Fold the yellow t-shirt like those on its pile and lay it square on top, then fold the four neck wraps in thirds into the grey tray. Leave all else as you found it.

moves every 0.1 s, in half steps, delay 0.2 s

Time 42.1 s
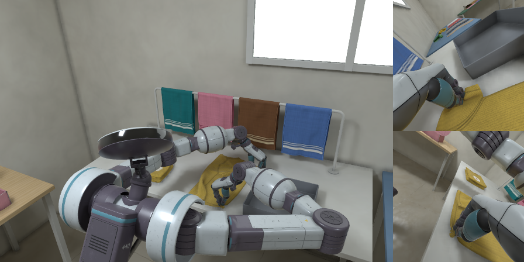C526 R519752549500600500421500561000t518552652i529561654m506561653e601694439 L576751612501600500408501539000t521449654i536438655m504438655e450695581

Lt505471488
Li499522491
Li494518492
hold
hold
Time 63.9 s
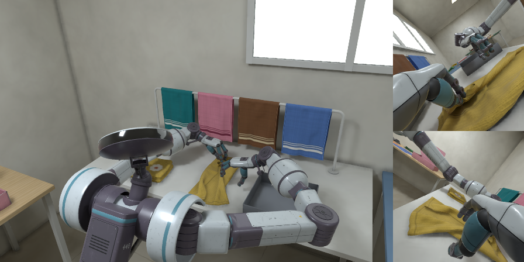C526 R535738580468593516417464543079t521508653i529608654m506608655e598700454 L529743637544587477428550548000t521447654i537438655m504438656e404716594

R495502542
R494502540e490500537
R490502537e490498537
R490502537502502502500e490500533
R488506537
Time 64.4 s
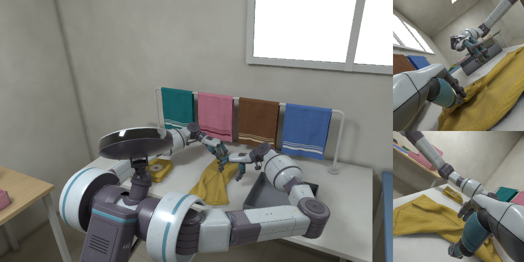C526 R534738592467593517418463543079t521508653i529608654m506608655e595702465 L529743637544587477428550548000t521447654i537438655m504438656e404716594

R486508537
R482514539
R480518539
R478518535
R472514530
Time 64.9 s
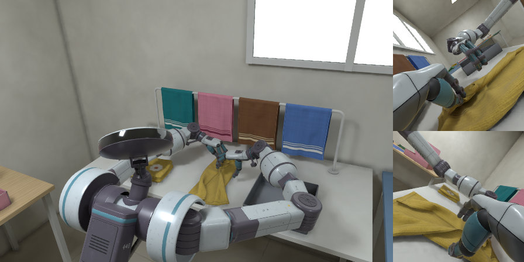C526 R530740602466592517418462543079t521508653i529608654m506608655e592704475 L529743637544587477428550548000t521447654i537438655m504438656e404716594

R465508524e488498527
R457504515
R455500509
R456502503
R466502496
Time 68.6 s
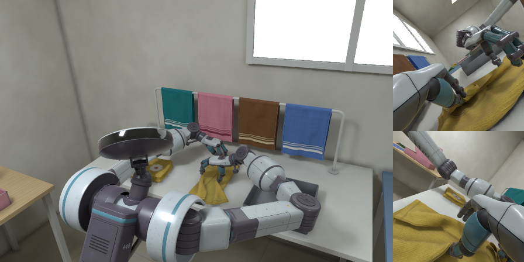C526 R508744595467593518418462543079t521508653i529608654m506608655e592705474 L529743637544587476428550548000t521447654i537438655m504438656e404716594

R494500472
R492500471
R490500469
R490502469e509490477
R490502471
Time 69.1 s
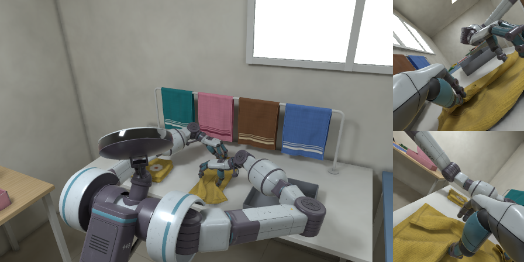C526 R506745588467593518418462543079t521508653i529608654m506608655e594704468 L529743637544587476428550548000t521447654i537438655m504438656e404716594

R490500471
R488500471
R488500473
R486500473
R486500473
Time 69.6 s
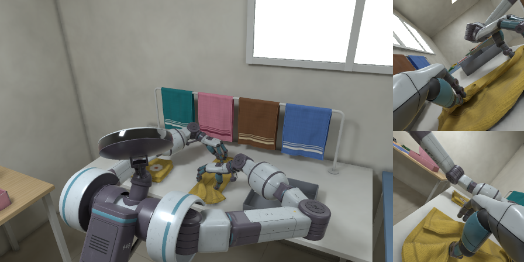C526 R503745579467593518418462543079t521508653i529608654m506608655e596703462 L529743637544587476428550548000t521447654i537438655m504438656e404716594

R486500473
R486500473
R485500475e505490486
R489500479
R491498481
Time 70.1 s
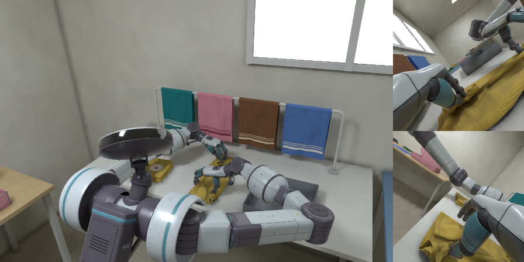C526 R499745572467593518418462543079t521508653i529608654m506608655e597703457 L529743637544587476428550548000t521447654i537438655m504438656e404716594

R493500486
R494500492t501499500
hold
hold
R500500500
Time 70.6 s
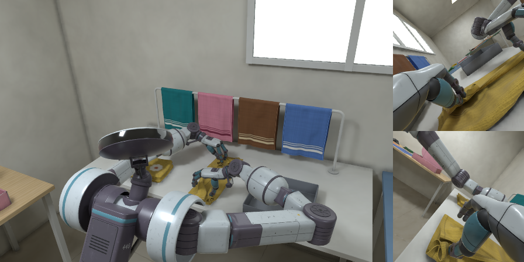C526 R497744568467593518418462543080t521508653i529608654m506608655e598701455 L529743637544587476428550548000t521447654i537438655m504438656e404716594

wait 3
R498494500
R496488500
R494480500
R494476498
R496476496
R498480494
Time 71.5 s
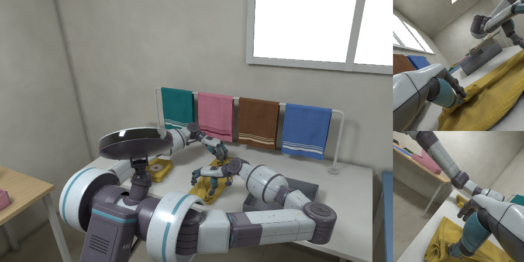C526 R496741568467593518418462543080t522507653i529608654m506608655e598700455 L529743637544587476428550548000t521447654i537438655m504438656e404716594

R507484490
R515488485
R523490481e506490472
R529492478e506488466
R529496478
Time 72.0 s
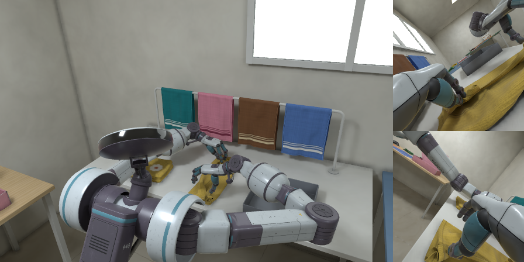C526 R498737565467593517418462543080t522507653i529608654m506608655e599698453 L529743637544587476428550548000t521447654i537438655m504438656e404716594

R527500480
R523504481
R523508483
R521512485
R519514487
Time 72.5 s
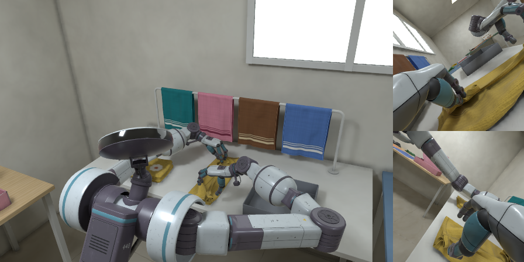C526 R505736560467593518418462543080t522507653i529608654m506608655e600697444 L529743637544587476428550548000t521447654i537438655m504438656e404716594

R515512491
R510508495
hold
R502502498
hold
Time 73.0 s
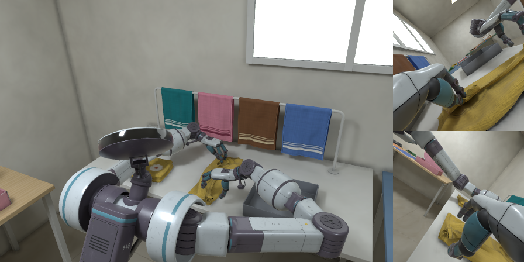C526 R509739557466593518418462543080t522507653i529608654m506608655e600698439 L529743637544587476428550548000t521447654i537438655m504438656e404716594

hold
R496498502498500496500t500502500i500497500m500498500
R494496502496500492500t500506500i500494500m500495500
R490494503493500488500t500509500i500491500m500491500
R488492505491500483500t499511500i500490500m500490500e502472532
R486492505489500479500t499511500i500489500m500489500e499466544
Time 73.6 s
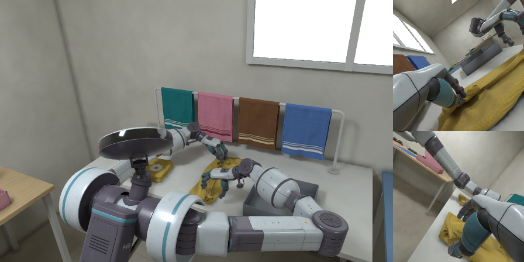C526 R509739557470594516417466544073t522511653i529604654m506604655e600697440 L529743637544587476428550548000t521447654i537438655m504438656e404716594

R484494503489500477500t500509500i500495500m500495500e497468546
R484494503487500477500t500502500i500496500m500495500e495468552
R488494503487500477500t500502500i500497500e493466554
R488496503487500475500i500498500m500498500
R488498503487500475500t501509499i500494500m500496499
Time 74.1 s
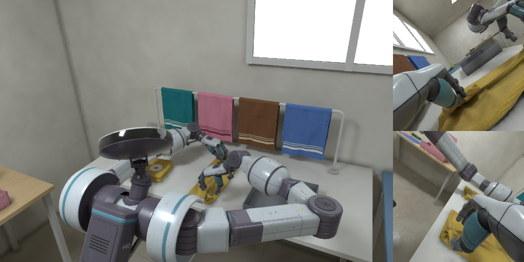C526 R506738558489599505412488546049t521523653i529592654m506592655e600690451 L529743637544587476428550548000t521447654i537438655m504438656e404716594

R488500501487500477500t500502500i501500500m500499500
R490502499487500477500
R490506499487500475500m500502500
R490512501487500475500i500501500m500501500
R492520500487500477500t500499500e479474557
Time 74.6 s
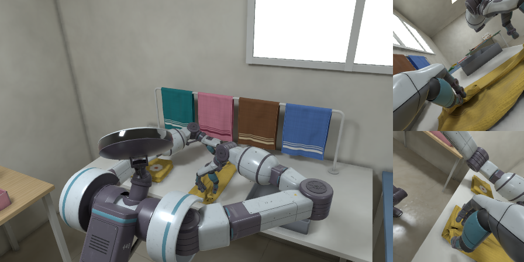C526 R504738557511599494412513546043t521526653i530590654m506590655e597682465 L529743637544587476428550548000t521447654i537438655m504438656e404716594

R492522500489500477500
R494522500489500479500
R496522500491500481500 L500498500
R498520498493500486500
R498516498495500490500
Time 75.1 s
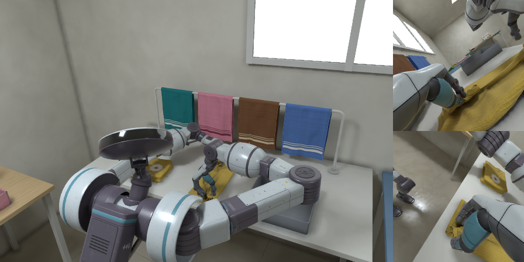C526 R503743557531593483417536544045t521525653i530591654m506591654e592676480 L529743637544587476428550548000t521447654i537438655m504438656e404716594

hold
R500502500
hold
hold
Rt500502500i500499500m500498500
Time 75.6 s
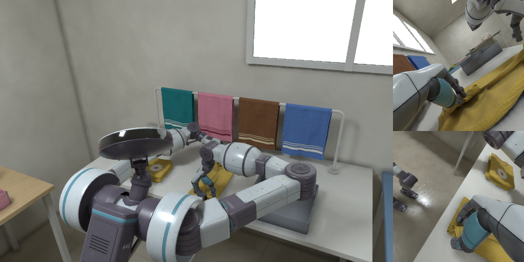C526 R503746556537591480420542542045t521525653i530591654m506591654e589676485 L529743637544587476428550548000t521447654i537438655m504438656e404716594

R500500500t500505500i500496500m500495500
Rt500505500m500495500
Rt500505500i500496500m500495500
Rt500504500i500496500m500495500
Rt500504500i500496500m500495500
Rt500504500i500496500m500495500
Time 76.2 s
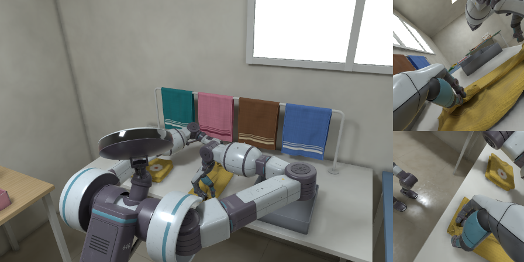C526 R503746556537591480420542542036t522530653i530587654m506586654e590676484 L529743637544587476428550548000t521447654i537438655m504438656e404716594

Rt500504500i500496500m500495500
Rt500504500i500496500m500495500
Rt500504500i500496500m500495500
Rt500505500i500496500m500495500
Rt500505500i500496500m500495500
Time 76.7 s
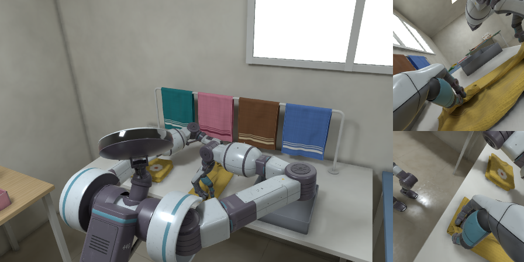C526 R503746556537591480420542542022t522536653i530580654m506577655e590676484 L529743637544587476428550548000t521447654i537438655m504438656e404716594

Rt499505500i500496500m500495500
Rt499505500i500496500m500495500
Rt500505500i500496500m500495500
Rt500505500i500496500m500495500
Rt500505500i500496500m500494500
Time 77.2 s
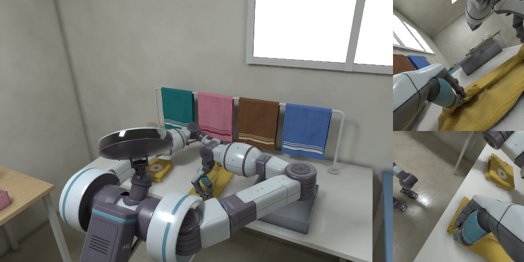C526 R503746556537591480420542542009t521543653i530575654m506570655e590676484 L529743637544587476428550548000t521447654i537438655m504438656e404716594

Rt500505500i500495500m500494500
Rt500505500i500495500
Rt500506499i500495500
Rt500506499i500495500
Ri500494499
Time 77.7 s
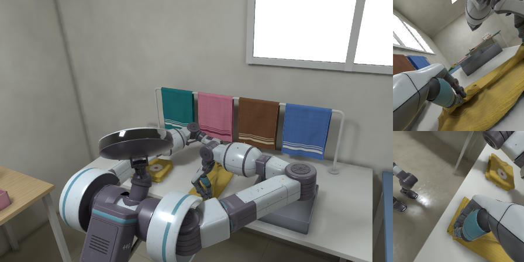C526 R503746556537591480420542542000t522550654i530567655m506562656e590676484 L529743637544587476428550548000t521447654i537438655m504438656e404716594

Rt500507498i499495498m500496498
Rt501518493i499489495m500493496
Rt503527489i499484493m501490495
Rt503528488i499482492m501491495
hold
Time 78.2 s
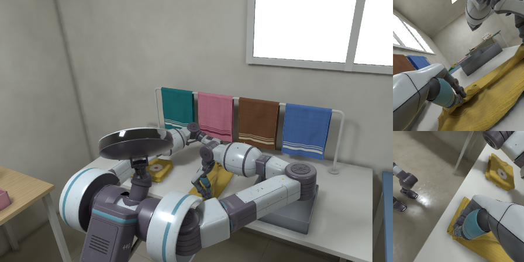C526 R503746556537591480420542542000t521552654i530565655m505561655e590676484 L529743637544587476428550548000t521447654i537438655m504438656e404716594

hold
R502500500
R502502500
hold
hold
R502500500
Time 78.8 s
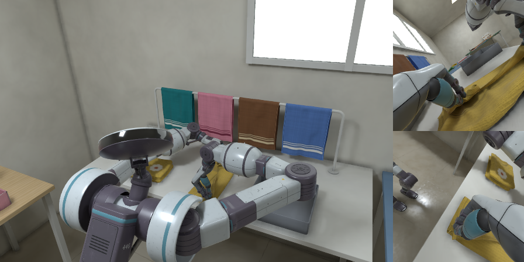C526 R503746556537591480420542542000t521554653i531565655m506557653e590676484 L529743637544587476428550548000t521447654i537438655m504438656e404716594

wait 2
R500502498
hold
R502500500
R502500500
hold
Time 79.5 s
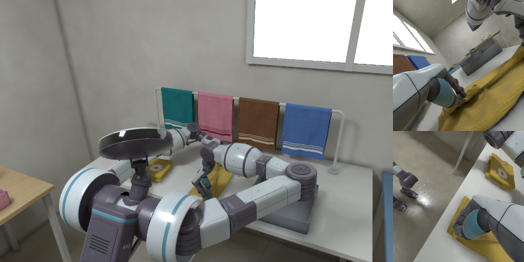C526 R504746556537591480420542542000t521554653i531565655m506557653e590676484 L529743637544587476428550548000t521447654i537438655m504438656e404716594

hold
R502500500
hold
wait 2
R498500500498500498500
R494498502
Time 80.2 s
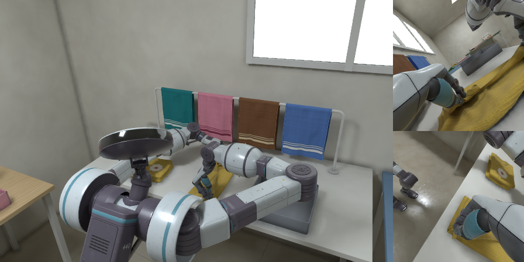C526 R504746556537591480420542542000t521554653i531565655m506557653e590676484 L529743637544587476428550548000t521447654i537438655m504438656e404716594

R490498505498500496500
R488496505496500494500
R486496505496500492500
R484496507496500492500e480480533
R482498507496500492500
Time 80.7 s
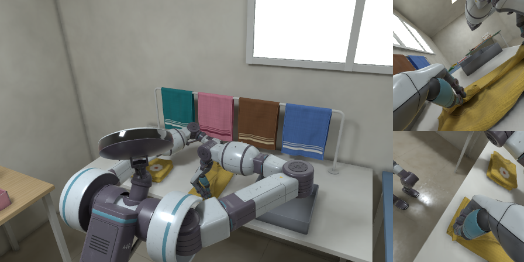C526 R502745557540589478421546541000t521554653i531565655m506557653e588675487 L529743637544587476428550548000t521447654i537438655m504438656e404716594

R482498507496500492500
R482500507494500492500t503525489
R481500509494500492500
R482502507496500492500
R482504507496500492500
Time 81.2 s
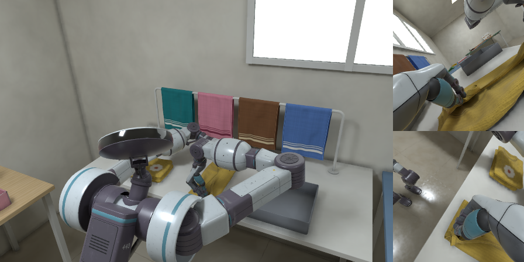C526 R498745559547584475425554539000t521555653i531565655m506557653e583671496 L529743637544587476428550548000t521447654i537438655m504438656e404716594

R482504507494500492500t500497500i499499499m500507501
R480504507496500492500
R484504507496500492500t500497500i500499500m500506502
R486504505496500492500t500505498i500495499m500501501
R488504503t501504499i500497499m499500500
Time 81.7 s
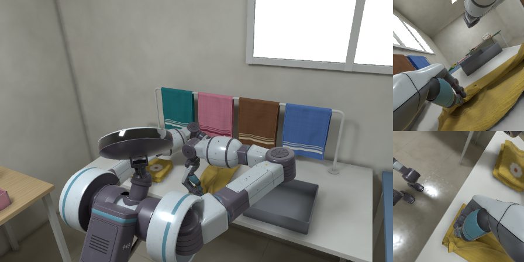C526 R493746560554579472430561537000t521551653i530566655m506563654e576670505 L529743637544587476428550548000t521447654i537438655m504438656e404716594

R490504501498500496500t501503499m500500499
R496502502
Rm501500500
Rt501503499m500499500
Rm500499500
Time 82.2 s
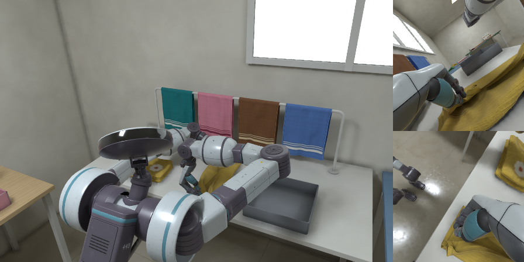C526 R490746561557576470432564536000t520551653i530565655m505564654e572669510 L529743637544587476428550548000t521447654i537438655m504438656e404716594

hold
Rt501502499
R502498498502500504500t500494501i500506501m500508501
R504494498504500506500t501481501i501522502m499524503
R508488496506500508500t501474501i501530501m500526501
R510484497505500512500t501474499i500521499m500525499e526500467
R512482495507500516500t500482499i499514498m501513498e533502458
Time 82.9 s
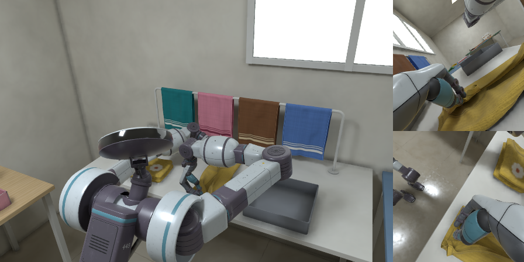C526 R491746561554579471430562537019t521540654i531579656m505579656e574670509 L529743637544587476428550548000t521447654i537438655m504438656e404716594

R516480493509500519500m500507499e537504448
R518480493511500521500i499503500
R518480493513500521500t500499500
R519486491511500521500m500501500
R518486493511500523500
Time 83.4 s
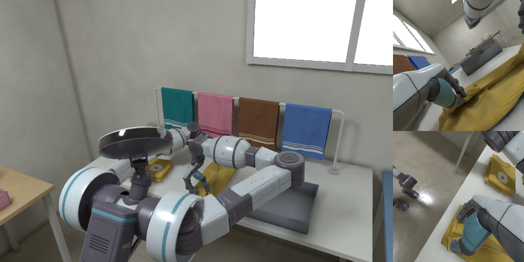C526 R494741560541589479421546542060t521517653i530598655m505598654e582670497 L529743637544587477428550548000t521447654i537438655m504438656e404715594

R520490493511500523500
R523494491511500523500
R523498491513500523500
R525500491513500523500
R527500492511500521500
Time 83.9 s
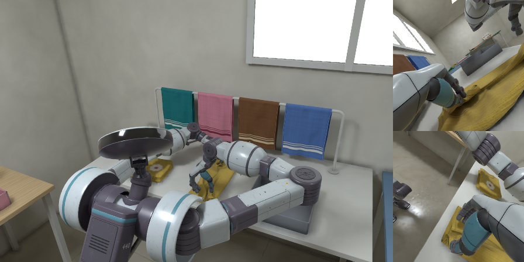C526 R498738558523596487415527545060t521517653i530598655m505598654e592677479 L529743637544587477428550548000t521447654i537438655m504438656e404715594

R527500490511500521500
R527500490513500523500e518522429
R527502490513500523500
R527502492511500523500
R522502493511500523500
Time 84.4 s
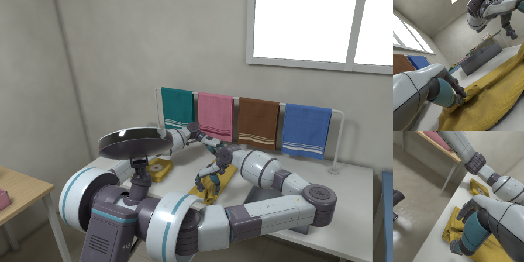C526 R504738556503600499412503547060t521517653i530598655m505598654e598685460 L529743637544587477428550548000t521447654i537438655m504438656e404716594

R518502495511500523500
R514504497511500523500
R510510497511500521500
R506518498511500519500
R504524498509500517500
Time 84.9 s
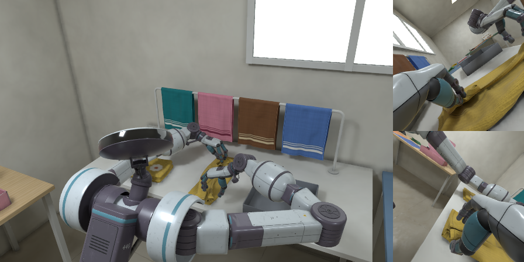C526 R509738555480597510414478546060t521517653i529598655m505598654e600692445 L529743637544587477428550548000t521447654i537438655m504438656e404716594

R504524498507500514500
R504520498505500510500
R502514500504500506500e498506492
R496508504502500504500
R490504505
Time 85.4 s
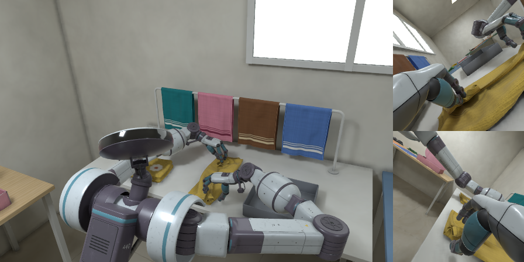C526 R509744555468593517418464544060t521517653i529598655m505598654e600699437 L529743637544587477428550548000t521447654i537438655m504438656e404716594

R482504507
R477502511
R473502512
R469500514
R469498514
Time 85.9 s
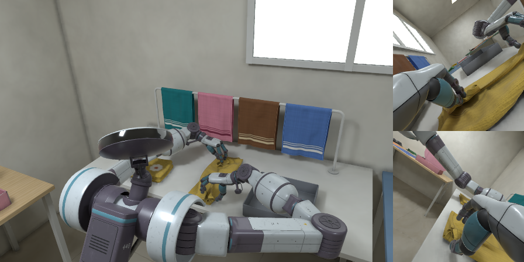C526 R505745557467593517418462544060t521517653i529598655m505598654e600700440 L529743637544587476428550548000t521447654i537438655m504438656e404716594

R469496514e498496528
R469496514e498492530
R469496516
R467498514
R467500514
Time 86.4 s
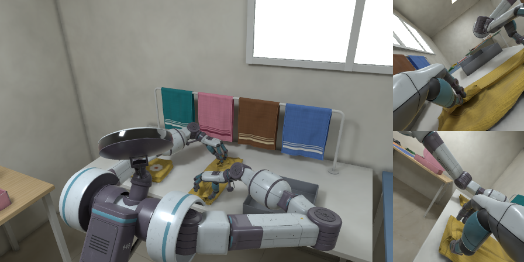C526 R497744561467593517418463544060t521517653i529598655m505598654e599700448 L529743637544587476428550548000t521447654i537438655m504438656e404716594

R467500512
R467500512
R467500512
R467500512e494494532
R471500510
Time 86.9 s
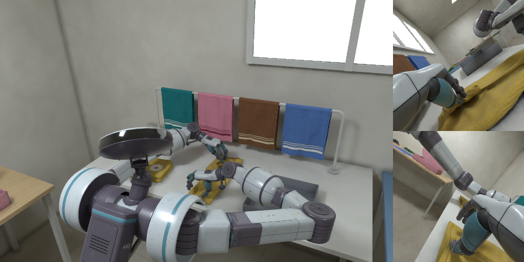C526 R488744565467593517418463544060t521517653i529598655m505598654e598701456 L529743637544587476428550548000t521447654i537438655m504438656e404716594

R473498508
R482500507
R488500505
R494500502
R498500500
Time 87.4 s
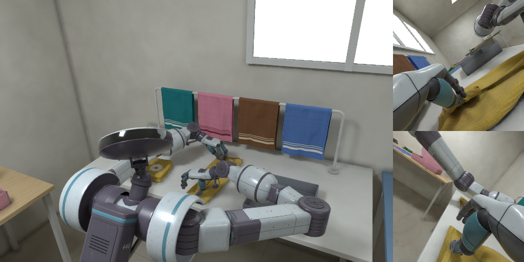C526 R481744567467593517418463544060t521517653i529598655m505598654e596700463 L529743637544587476428550548000t521447654i537438655m504438656e404716594

hold
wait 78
R502504500
R504506500
R508506500
R510506501
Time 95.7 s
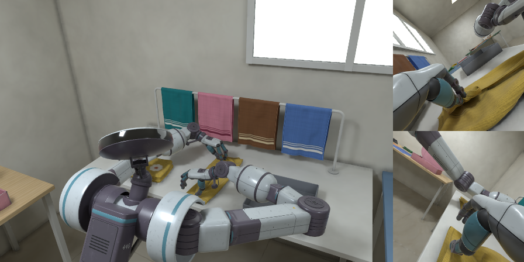C526 R481744567467593517418462543060t521517653i529598655m505598654e596700464 L529743637544587476428550548000t521447654i537438655m504438656e404716594

R512504499
R512502497
R514500495
R516502495
R516502495
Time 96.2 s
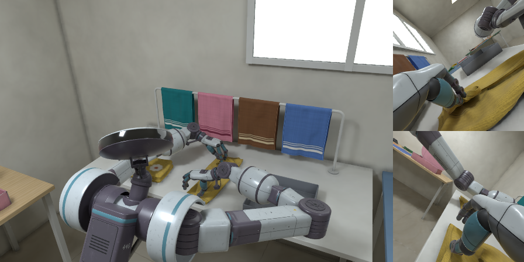C526 R483745567467593518418462543060t521518653i529598655m505598654e596701462 L529743637544587476428550548000t521447654i537438655m504438656e404716594

R516500493
R516500493e505494482
R518500493e505494482
R519500491e503498482
R521500491e503500482
